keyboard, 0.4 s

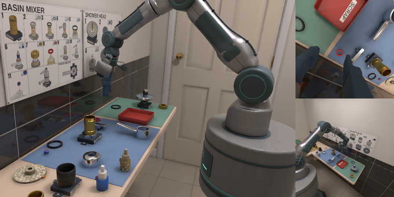R -176 331 1102, -9 99 -12, 5 -12 -99, 65. Base. Camera 472, 2 30 95, 100 -7 0

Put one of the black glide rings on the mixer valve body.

> d12 f27 w97 j2
